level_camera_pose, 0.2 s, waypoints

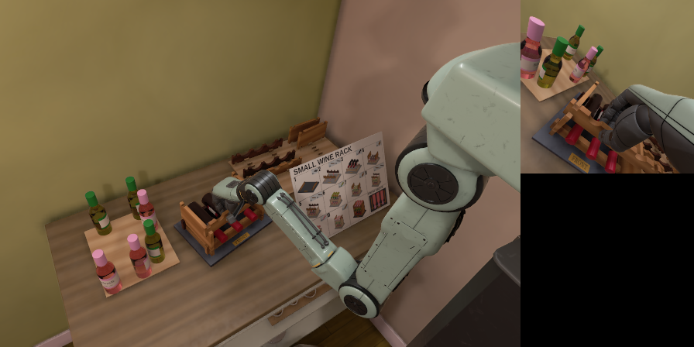R -54 848 691, 2 99 11, -70 -6 71, 6, tips 20 44 148, 30 69 150, 8 68 149, -13 51 67. Base. Camera 1012, 4 70 72, 100 -6 0
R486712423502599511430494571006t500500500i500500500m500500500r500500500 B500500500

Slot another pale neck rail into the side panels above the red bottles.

R486712423502600510430494571000t503525490i498489495m499488494
